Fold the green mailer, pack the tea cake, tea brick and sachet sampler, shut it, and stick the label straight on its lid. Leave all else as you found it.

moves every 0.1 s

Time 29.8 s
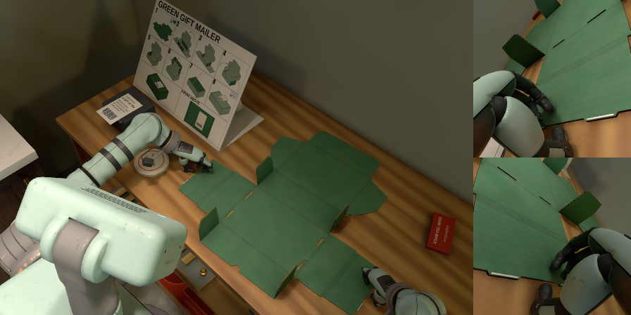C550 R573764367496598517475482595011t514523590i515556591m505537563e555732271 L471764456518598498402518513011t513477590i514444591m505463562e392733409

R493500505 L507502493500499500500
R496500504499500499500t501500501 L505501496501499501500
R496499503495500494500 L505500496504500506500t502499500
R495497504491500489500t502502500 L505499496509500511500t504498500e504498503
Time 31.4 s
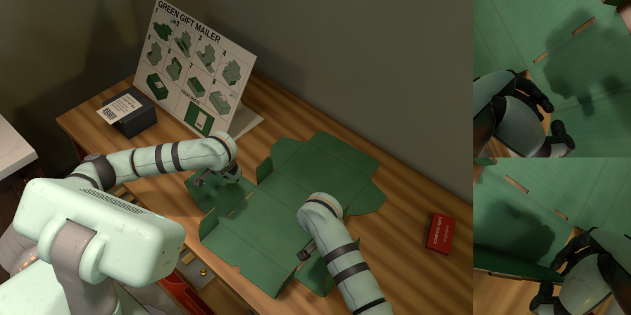C550 R558748380561568459490558581009t516524587i515556591m505537563e558711309 L486748443452568556418442499006t518472587i514444592m505463562e416718420

R501501498501500501500t504505500 L499499501499499498500t500500502
R519497481518500521500t502505501e520515451 L480494514482500479500t497505503e457505500
R529499472525500529500t501503502e521523429 L471495521476500470500t496506503e442510494
R531502471526500530500t500501503e512523429 L471496523476500469500e448511488
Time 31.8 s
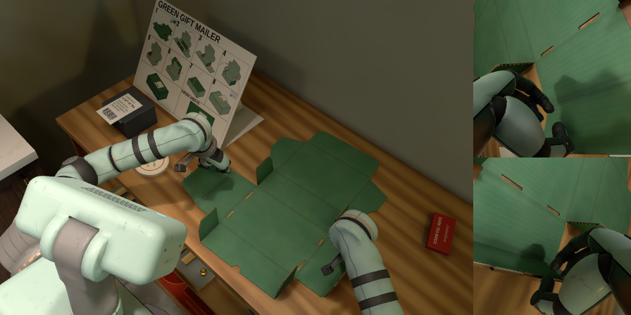C550 R564748374538590479477531592006t517528587i515556591m505537563e563715296 L479748449475590535405469510009t515475590i514444592m505463562e404720420

R525494479524500527500t500499504e504517444 L477489519478500472500e464508489
R513481490521500523500t498497503 L488480511481500475500
R494473505517497520500t497496501 L505474495483503479500
R477471517513493518500 L521471481485507484500
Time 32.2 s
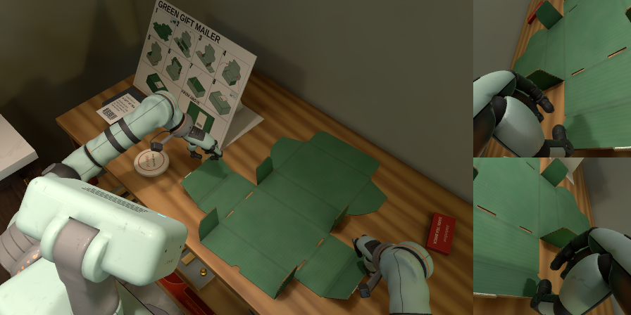C550 R565740374505599508470494595009t516525590i515556591m505537563e563720279 L479740449508599507402507518010t515477590i514444592m505463562e394722417

R469474523509489513500t498497500 L529474474489511489500
R469480523506488508500 L530480473493512492500
R480489515504493505500 L519488482496508496500
R492495504
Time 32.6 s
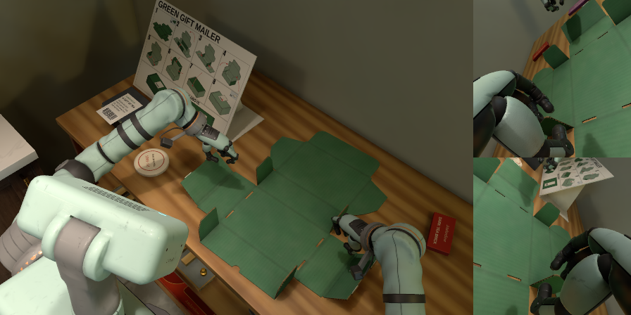C550 R555734382493598516459482589011t514523590i515556591m505537563e562720288 L489734440516599495406517530010t515477590i514444592m505463562e401721419

hold
R499499498500500500500
L499498499
hold
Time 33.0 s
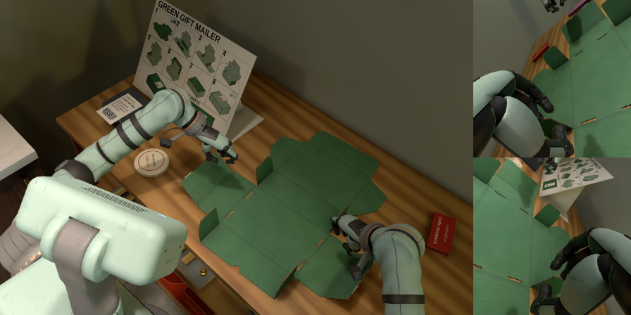C550 R554733382493598516459482589011t514523590i515556591m505537563e562720288 L488733440517598495406517530010t515477590i514444592m505463562e401721419

hold
R500499499
R500499499
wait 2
Lt500501501i500499501
Lt500506507i499492508m499499509
Lt500518514i500480514m499492527
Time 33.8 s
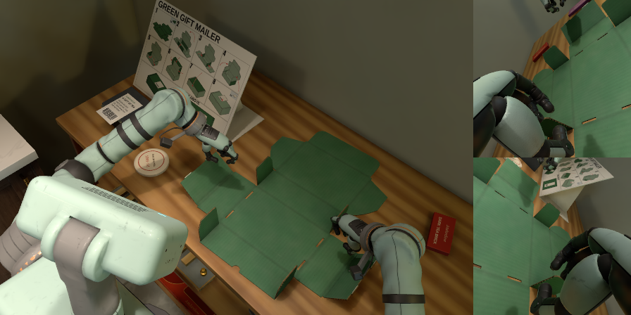C550 R554734382493598516459482589011t514523590i515556591m505537563e562720288 L488733440517598495406517529013t514478592i514442594m505463564e401721419

Lt501528513i502473511m498468540
Lt500526507i502477504m499450533
Lt498517500i502487499m499455517
Lt498508498i502494498m500476502
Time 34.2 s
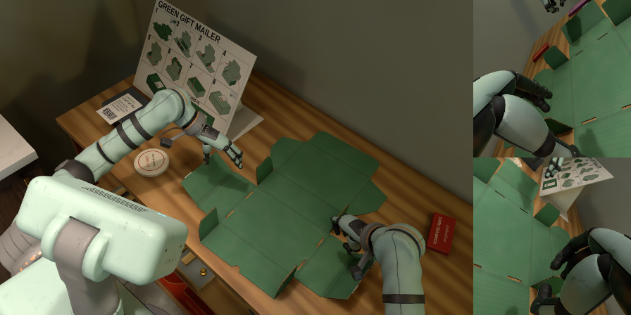C550 R554734382493598516459482589011t514523590i515556591m505537563e562720288 L488733440517598495406517529078t514507604i516413605m503421606e401721419

Lm500490499
hold
hold
Li501497499
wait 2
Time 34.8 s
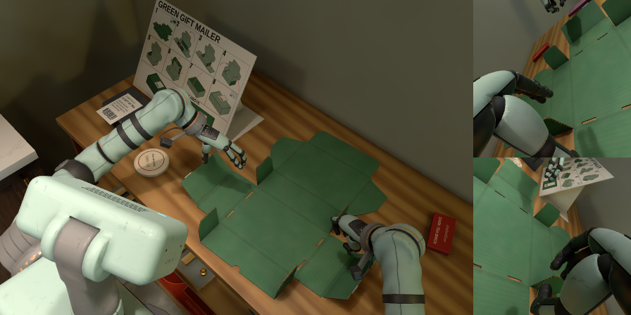C550 R554734382493598516459482589011t514523590i515556591m505537563e562720288 L488733440517598495406517529081t513510603i518413605m503411605e401721419

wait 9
Ri500501501
Rt500497505i499505507m500500505
Rt500487512i499516513m499504520
Rt501478514i501527512m498525538
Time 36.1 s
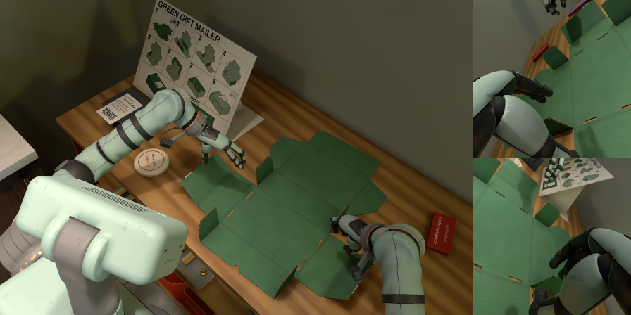C550 R554734382493598516459482589024t514516599i514567602m504537575e562720288 L488733440517598495406517529081t513510603i518412605m503411605e401721419

Rt500474509i503526506m499544536
Rt499479502i502512501m501549523
Ri502505499m499533506
Rt499493498i501502499m500516500
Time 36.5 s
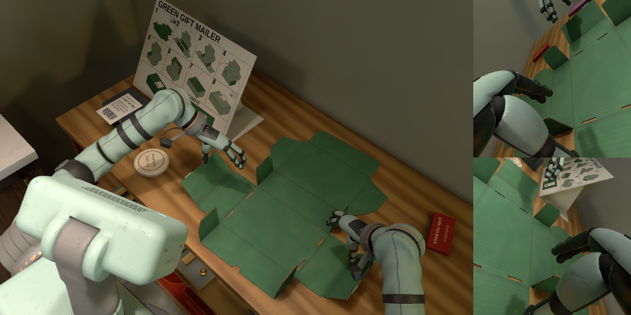C550 R554734382493598516459482589081t514492604i517587605m504586606e562720288 L488733440517598495406517529081t513510603i518412605m503411605e401721419

Rm499506499
hold
hold
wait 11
R490500494501497497500t499508501i500494501m500497500 L507500500502503500500t499493501i500503501m500503500
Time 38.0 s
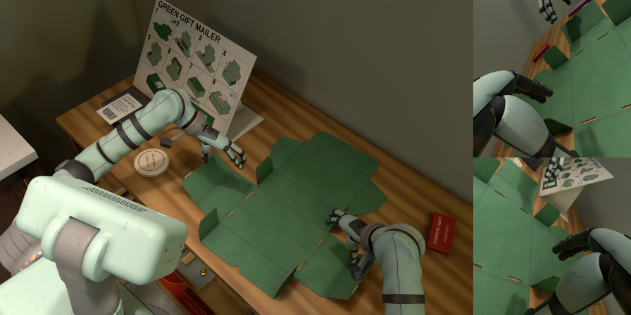C550 R554734382493598516458482589081t513489603i517589604m503590605e562720288 L489734440517599496406517530081t513510603i518412605m503411605e401721419

R480502490501494493500t499513501i500487501m500491500 L514502502504506501500t499487501i500509501m500508500
R478503488501493492500t500516501i500484501m500488500e497508496 L517502502505507501500t500485501i500512500m500512500
R478503488501493493500t500513500i501486500m500488500 L517502502505507501500t500487500m500512500
R478503489501493493500t500513500i501487500m500488500 L516502503506507502500t500488500i500504498m500512500
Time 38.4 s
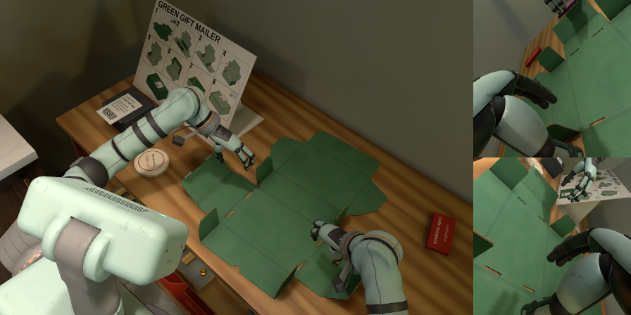C550 R544736378503598518448487584055t513506604i518571605m503577605e561723285 L496735441515599501410513541057t513494604i518425606m504423605e409720420

R478502489502492493500t500513500i500488500m500488500 L516502503506507502500t500487500i500505499m500512500
R477503488501492493500t500507500i500495500m500488500 L516502502505507501500t500492500i500511500m500512500
R477504488501493493500t500505500i500496500m500490500 L515502502505507501500t500495500i500513500m500507500
R477503489501493493500t500503500m500495500 L516502502506507501500t500497500i500505500m500505500
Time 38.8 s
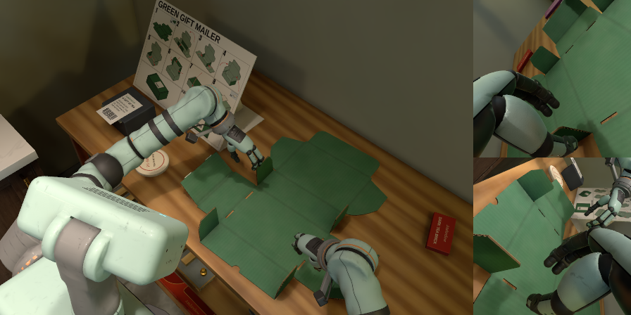C550 R535738373512597520437492577035t513515604i518563605m503563605e560725283 L504737443513599507415507552036t513484605i518436605m504436605e419718420

R478503489501493493500t500502500m500501500 L516502503506507501500i500505500m500504500
R478504489501493493500t501510498i500492499m500498499 L516502503505507501500t500495499m500503499
R479503489501494494500t500501500i500499500m500499500e495507500 L514502502505506501500t500499500i500502500m500502500
R487501493501496496500t500508498i500495499m500495499 L508500500t500495499i500504499m500502499
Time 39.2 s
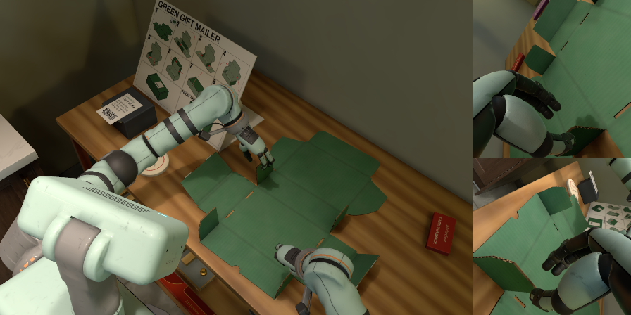C550 R526739369520595524430497571027t513521604i518558605m503562605e559727282 L511739445512598513420502560030t513481604i518439605m504439605e427715420

R495499497t499496501i500503501m500499501 L502498499t500502500i500501500m500500501
L500498499501500500500i500499500
Rt500495501 Li500498500m500499500
Ri500502500 L499499499i500499500
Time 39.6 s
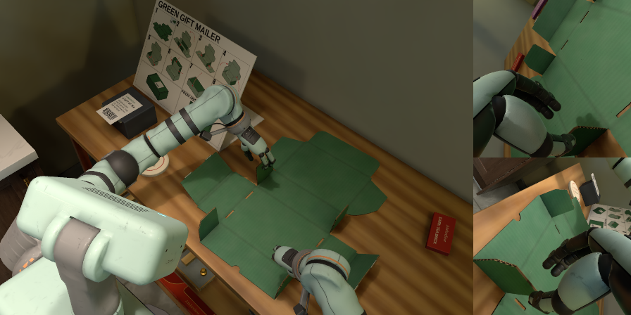C550 R526739369521595524429498571030t512518604i518560606m503561606e559727282 L511739445512598514420501560031t513482604i518439605m504439605e428715420

hold
hold
R499498499
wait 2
R500509501510500492500 L501508501496500503500
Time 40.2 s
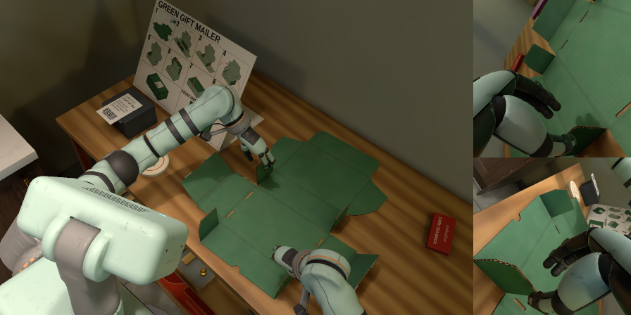C550 R526740369522594526429497571031t513518604i518561605m503561606e559727282 L511739445511599513420501560031t513483604i518439605m504439605e428715420

R501520502520500484500 L503518503492500506500
R501523501524500481500 L504521503492500507500
R501522501523500481500 L503519502492500507500
R501513500514500487500 L501510501
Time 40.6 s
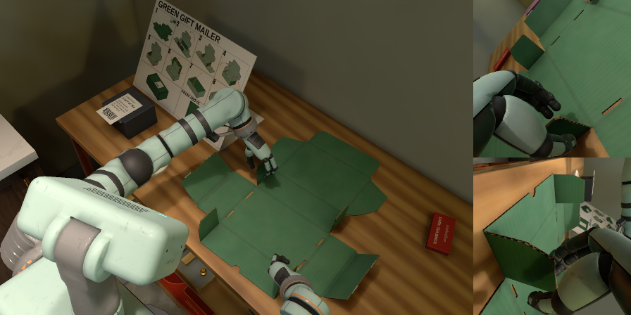C550 R527749371544573552428495569031t513518604i518561605m503561606e546742270 L512749446501600500420501560031t513483604i518439605m504439605e437712418

L500502500499500501500
hold
hold
hold
hold
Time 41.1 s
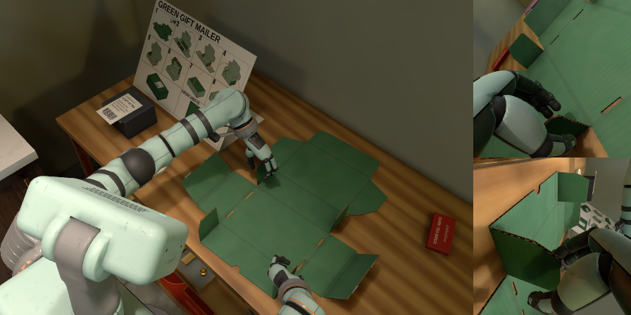C550 R527749371546571553428495569031t513518604i518561605m503561606e544743268 L512749446501600500420501561031t513483604i518439605m504439605e438711418

L498498499
L498498499
hold
hold
Rt500505500i500495500m500494500 Lt500496500i500504500m500504500
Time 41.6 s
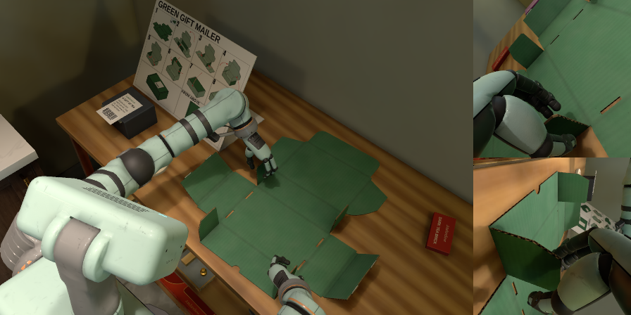C550 R527749371546571553428495569031t513518604i518561605m503561606e544743268 L512749446501600500420501561031t513483604i518439605m504439605e438711418

hold
Rt500505500i500495500m500494500 Li500504500m500504500
Rt500504500i500495500m500494500 Lt500497500i500504500m500504500
Rt500504500i500495500m500494500 Lt500497500i500504500m500504500
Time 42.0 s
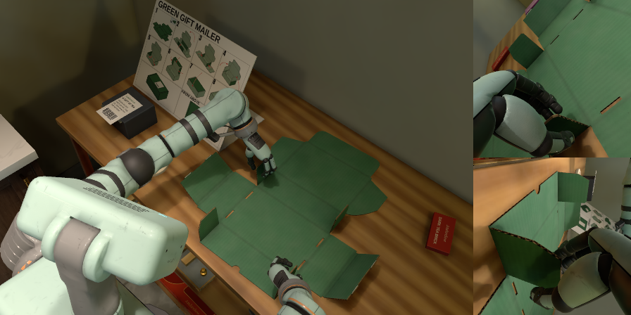C550 R527749371546571553428495569018t513523604i518555605m503553606e544743268 L512749446501600500420501561022t513478604i518444605m504444605e438711418

Ri500495500m500494499 Li500504500m500504500
Rt500504500i500494500m500494499 Lt500497500i500504500m500504500
Rt500504500i500494500m500494500 Lt500497500i500504500m500504500
Rt500504500i500494500m500495500 Lt500497500i500505500m500504500
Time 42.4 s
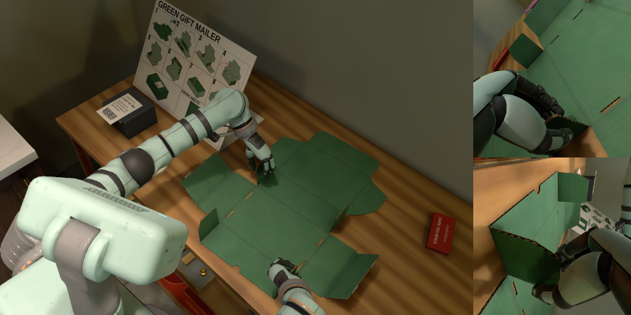C550 R527749371546571553428495569007t513528604i518548606m503546605e544743268 L512749446501600500420501561014t513475604i518449605m504449605e438711418

Rt499504500i500494500m500495500 Lt500497500i500505500m500504500
Rt499504500i500494500 Lt500496500i500505500m500504500
Rt500505500 Li500505500m500504500
Rt501506498i499495498m500498499 Lt500496500i500505500m500504500
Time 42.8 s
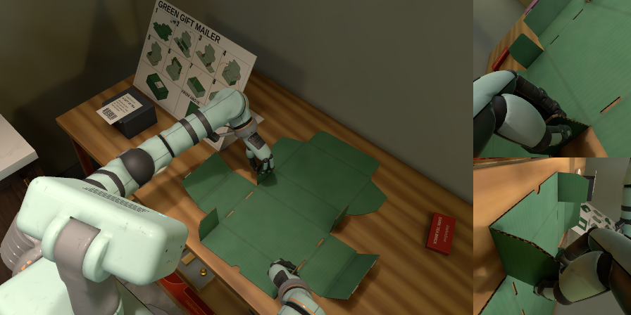C550 R527749371546571553428495569000t513530605i518543606m503543606e544743268 L512749446501600500420501561005t513471604i518455606m504454605e438711418

Rt502517493i498489495m501494497 Lt500496500i500505500m500505500
Rt503527486i498483491m501491494 Lt500496500
Rt504529484i499483490m501491494 Lt500496499i500504499m500501500
Rt504531484i499481490m500490495 Lt501484494i499510495m500504497
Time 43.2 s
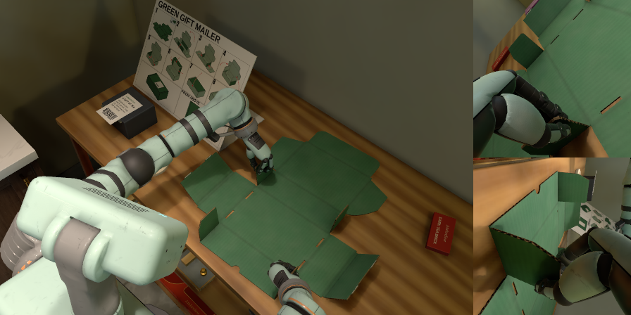C550 R527749371546571553428495569000t513532604i517542605m506542604e544743268 L512749446501600500420501561000t513470605i518457606m504456606e438711418

Rt504529485 Lt503474487i498517491m500507495
R500499501496500504500m498489495 L498500498505500497500t504472485i498519489m500509494
R501501503488500510500m500489494 L497502495513500490500t504472485i498520490m501510495
R503501505483501514500e518484526 L495503493517500485500
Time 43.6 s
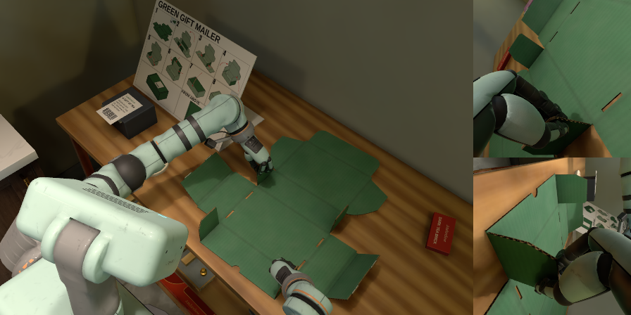C550 R527750372539581545428495570000t512532604i518541605m504541605e547741271 L512749445511599512420501561000t512467604i517458605m504457605e432716418

R506501508480501516500e518481529 L492504491519500484500e465537487
R508502511480500516500 L491506491518500485500t505473486i498520489
R509503511480500516500 L492507491515501487500
R510504511479500517500 L492507491512501491500
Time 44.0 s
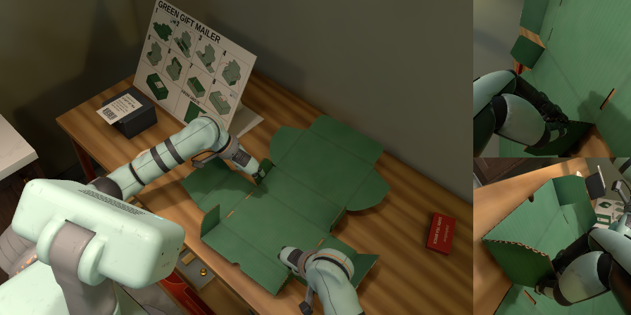C550 R530749375517597519429498571000t513531604i518540605m504541604e555731283 L509749442532588535421504561000t511468604i518459605m506458605e418730412

R511505512479500517500 L492507492509500494500
R511506513485500513500i498483491m500492496 L492508492505500496500
R510508512493501506500 L491509490
R510511512495501504500 L491509491t507472485i498519490
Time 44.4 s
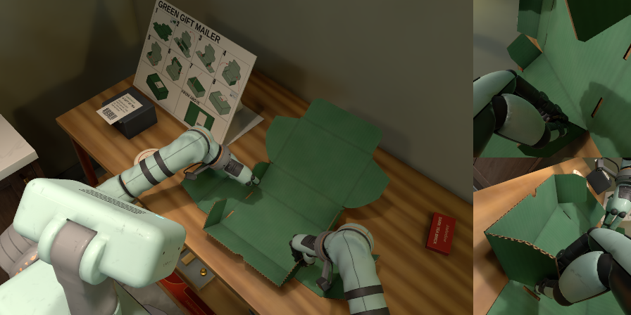C550 R534750379501600502430499571000t513531604i518540605m504541605e558724293 L506751438537583541421504562000t511468604i518459605m506458604e411736408

R510513513492500506500 L494507495
R509515513490500508500 L497505498
R508517511491500507500
R507518508494500505500 L497506496
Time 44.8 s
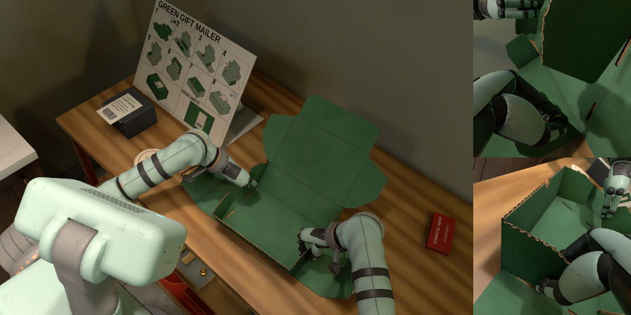C550 R537756384489599489430500571000t513531604i518540605m504542605e556721302 L505752437537583541421504562000t512468604i517459605m506458604e409737407

R505518505t505531484m500490494 L494510491
R503515503 L493514489500500500500
L493516489
Rt504530484m499489493 L495516490501500499500
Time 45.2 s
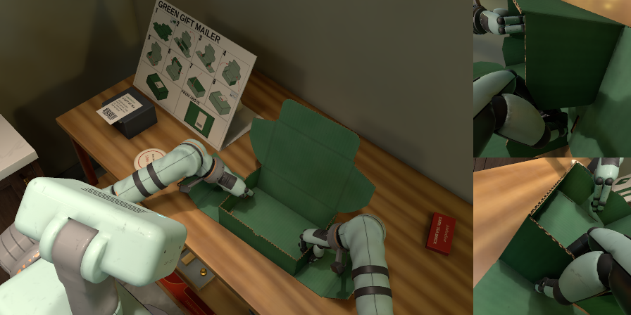C550 R538759386488598488430500571000t514532604i518541605m506542605e555722305 L502757433538582542421504562000t511468604i517459605m506458604e405740404

L498516492502500498500t509472485m498509495
L501513493502500499500
L503509494501500500500
Ri498483491m502490494 L503508495t505472486m500508496
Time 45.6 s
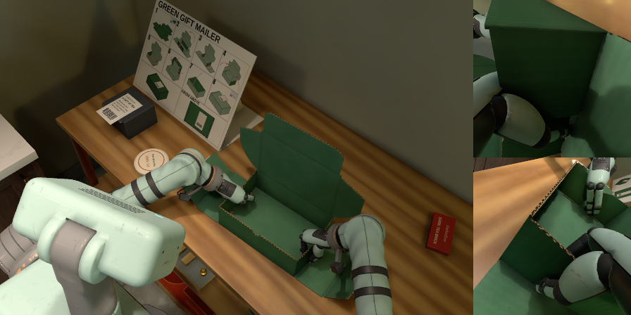C550 R538759386488599488430500571000t513532604i518541605m502542605e555722305 L502759431540580545421505562000t511469604i517460605m503459603e404743400

hold
hold
R501502499t503523490i499487494m501492496
R501501499t501508497i500495498m500497498
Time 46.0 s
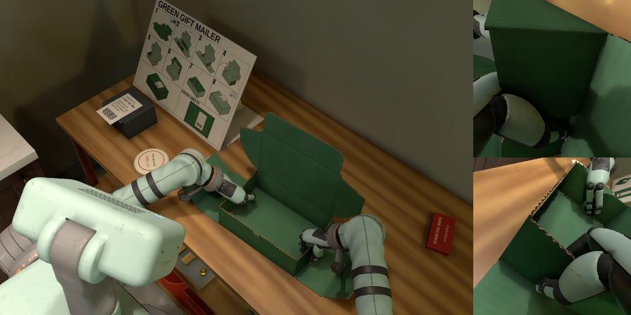C550 R538759386488599488430500571000t513532604i517541605m505542606e555722305 L503759431540580545421505562000t510470604i517461604m502460603e404743400

R501499499t500499500i501500500m499500500
R500495499t500499500i501501500m499501500
R499477498t500499500i500502500m499502500
R498459496t500499500i500503500m499503500
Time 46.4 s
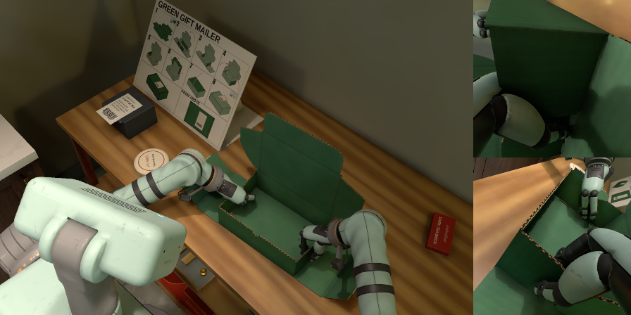C550 R538753385489599488430501571002t513529605i518543605m503544606e556720304 L503759431539580545421504562000t510470604i517461604m502460603e404743400

R500454494500502501500t500495499i500508500m499507499
R504459493501507503500t500490500i500514500m500511500e511487492
R515476488504519507500t500486500i500517500m500515500
R526494482507531512500i500514500m501513500
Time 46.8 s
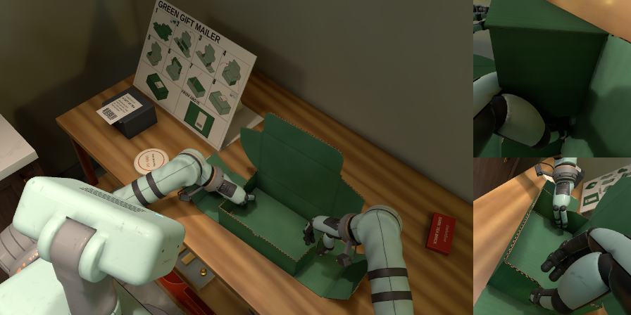C550 R542739381480598496446493584026t513518604i518558605m503557606e561716298 L503759431540580545421505562000t510470604i517461604m502460603e404743400

R532503479508537514500t500494500m501510500
R533506478509539515500
R533507478510540515500m500502500e487529443
R532507478509540515500e481528449
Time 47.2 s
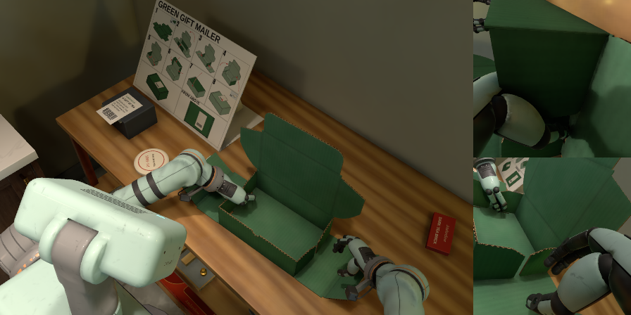C550 R555741372465590526505474596036t513515604i518563605m504564605e559727273 L503759431539580545421504562000t510470604i517461604m502460603e404743400

R531508478508540515500e477525455
R529508479507539516500e473525464
R527509480504538519500e471525476
R524509483501536521500
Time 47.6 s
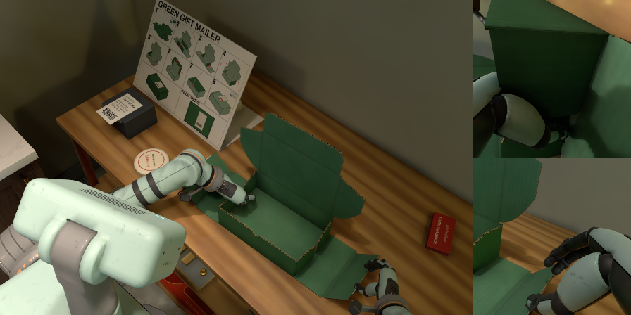C550 R567744364466577554563477574036t513515604i518563605m503564605e548737257 L503759431539580545421504562000t510470604i517461604m502460603e404743400

R516507488500526516500
R509505493500514509500
R504502497500506503500
hold
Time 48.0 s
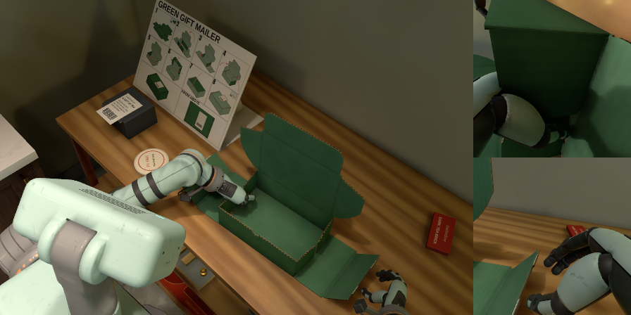C550 R571745361468573560579485560036t513515604i518563605m503564605e543741255 L503759431539580545421504562000t510470604i517461604m502460603e404743400

R500500500
hold
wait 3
R500500501
hold
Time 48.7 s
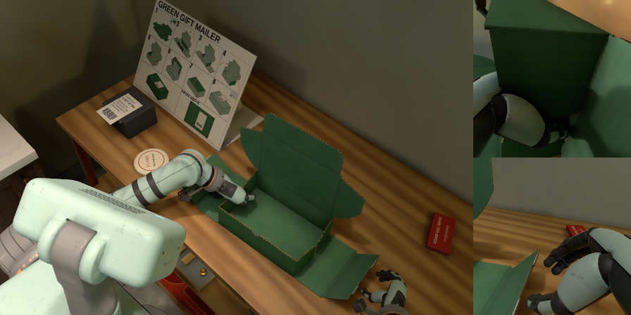C550 R571746362468573560579485560036t513515604i518563605m503564605e543742255 L503759431539580545421504562000t510470604i517461604m502460603e404743400

hold
hold
R496515505
R490530511500499500500
R485532514
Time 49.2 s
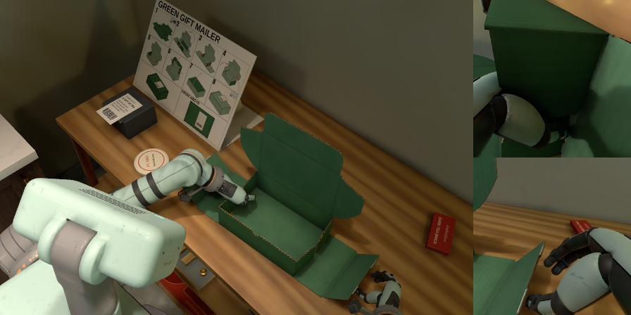C550 R569752364468573560578485560036t513515604i518563605m503564605e540744257 L503759431539580545421504562000t510470604i517461604m502460603e404743400

R482526515
R482514514
R484503513500498500500
R487488510500485496500
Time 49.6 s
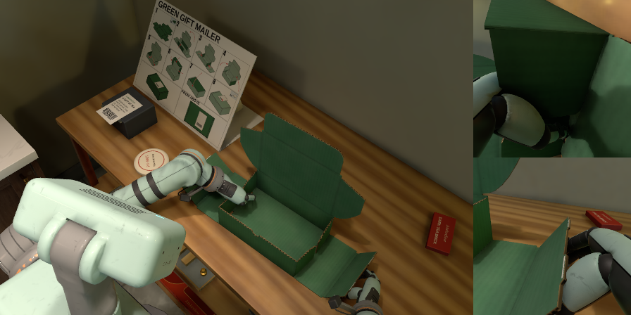C550 R561759371467573560577485561036t513515604i518563605m503564605e534749262 L503759431539580545421504562000t510470604i517461604m502460603e404743400

R490476508500472492500e543470503
R492471508500467488500e544465508
R490472510502467485500e536469515
R484475514504468483500e524477521
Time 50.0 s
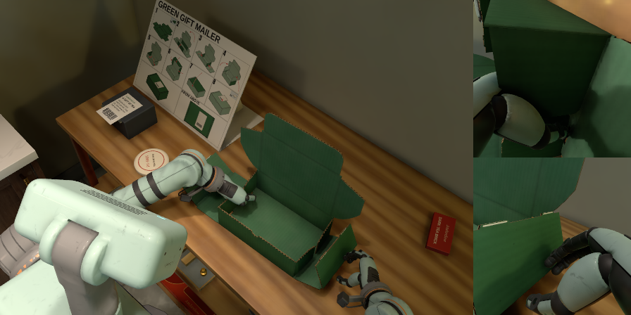C550 R557749374458580542539474588036t513515604i517563605m503564605e551736265 L503759430539580545421504561000t510470604i517461604m502460603e404743400

R480478517506469482500e515485528
R477482520509469483500e507491533
R476487522510469484500i501502500e502494537
R478490522508469484500e502492540
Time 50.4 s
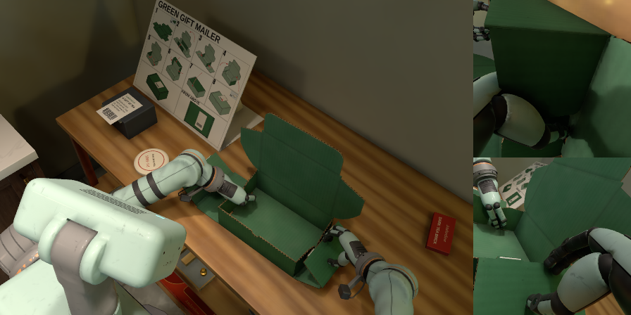C550 R548742383463587533486460590036t513515604i518563605m503563605e556731279 L503759430539580545421504562000t510470604i517461605m502460603e404743400

R480494520505470482500i500501500
R483505518499475480500t500501500
R486517515493482479500t500502500
R491522510491490481500
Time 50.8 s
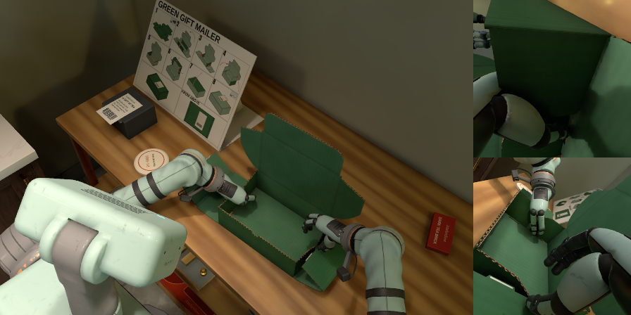C550 R541745390479596519443472577037t513514605i518564605m503563605e557725295 L503759430539580545421505562000t510470604i517461605m502460603e404743400

R496521506492496485500
R498514502494499491500t500502500
R500508500497500496500
Rt500502500
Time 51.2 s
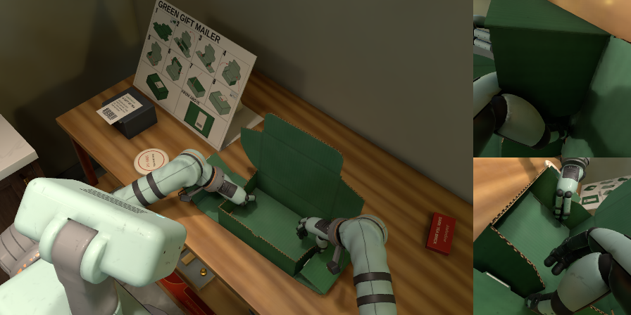C550 R540752392493599509437489577036t513515605i518564605m503563605e557723300 L503759430540580545421505562000t510470604i517461605m502460603e404743400

hold
R500499500500500500500t499501500
hold
R500497500
R501483498
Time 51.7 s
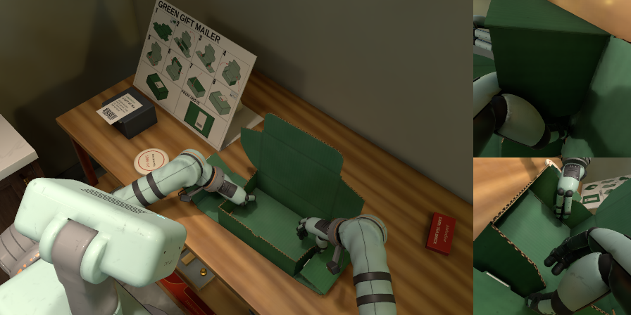C550 R540752391493599509437489577035t513516605i518564605m503563605e557722300 L503759430540580545421505562000t510470604i517461605m502460603e404743400

R502469496500501500500t499500500
R506467493
R512470489502500502500t500499500
R524479480504500504500
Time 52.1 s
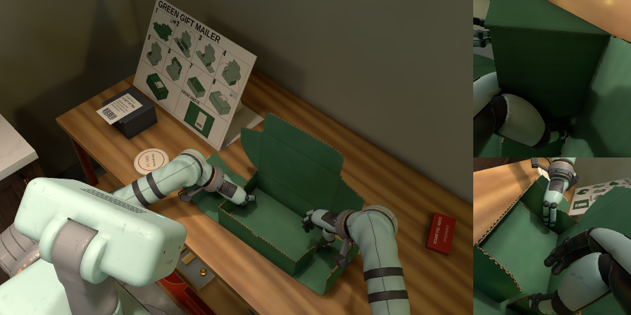C550 R543739388493599510437487577035t512516605i518564605m503563605e562716298 L503759430540580544421505562000t510470604i517461605m502460603e404743400

R534489471506500506500
R537495469507499507500
R536498471506497506500
R532503474506494506500
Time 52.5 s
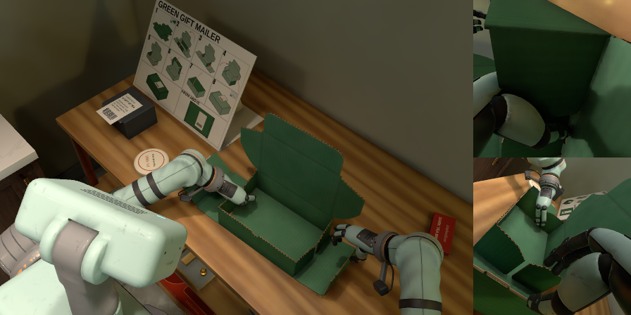C550 R558735376484597520438475574036t512515605i518564605m503563605e565717284 L503759430539580545421505562000t510470604i517461605m502460603e404743400

R527507477507492506500
R517506486504494504500
R507503494501497502500
hold
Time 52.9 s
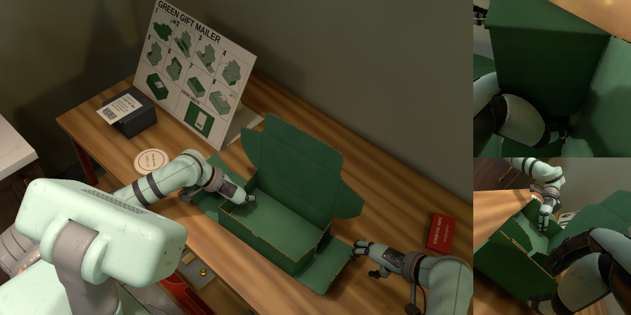C550 R566738369476594525434465566036t512515605i518564605m503563605e564718280 L503759430539580545421504562000t510470604i517461605m502460603e404743400

hold
hold
R489498510494500494500
R478498519489500488500
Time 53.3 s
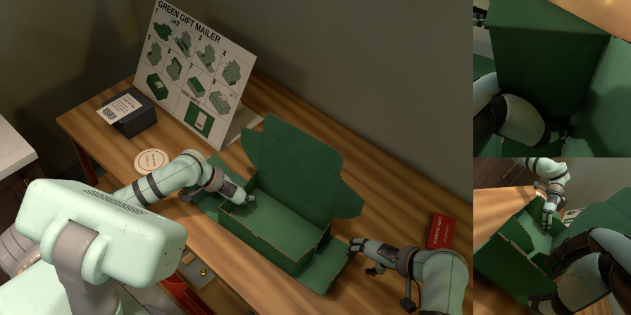C550 R563738371482596519432474568036t512515605i518564605m503563605e565717282 L503759430539580545421504562000t510470604i517461604m502460603e404743400

R481505516490500490500
R490514508494500494500e496504512
R496519503497500496500
R498519501498500497500
